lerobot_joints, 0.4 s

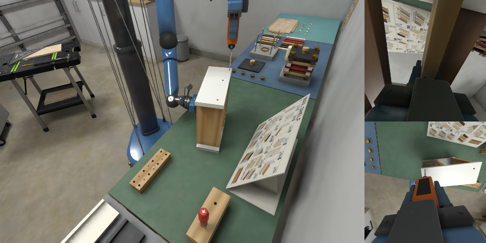R joints -48 74 32 0 -104 0, 534 288 1259, 2 3 -100, 74 -67 0, 46. L joints -27 16 39 -102 -76 -53, 571 196 949, 72 69 2, -70 72 0, 22. Torso joints 832. Base. Camera 1136 -266 1557, -64 31 -70, 49 87 -7
{"right_j1.pos": -47.9, "right_j2.pos": 73.7, "right_j3.pos": 32.2, "right_j4.pos": 0.2, "right_j5.pos": -104.1, "right_j6.pos": -0.2, "right_grip.pos": 49, "left_j1.pos": -27.5, "left_j2.pos": 16.2, "left_j3.pos": 38.5, "left_j4.pos": -101.6, "left_j5.pos": -75.5, "left_j6.pos": -53.1, "left_grip.pos": 24, "t1.pos": 831.7, "forward.pos": 0.0, "left.pos": 0.0, "turn_left.pos": 0.0}

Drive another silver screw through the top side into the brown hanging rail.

{"right_j1.pos": -47.8, "right_j2.pos": 73.6, "right_j3.pos": 28.4, "right_j4.pos": 0.1, "right_j5.pos": -100.7, "right_j6.pos": 0.2, "right_grip.pos": 39, "left_j1.pos": -27.5, "left_j2.pos": 16.3, "left_j3.pos": 38.8, "left_j4.pos": -101.1, "left_j5.pos": -75.5, "left_j6.pos": -53.6, "left_grip.pos": 0, "t1.pos": 830.7, "forward.pos": 0.1, "left.pos": 0.0, "turn_left.pos": 0.0}
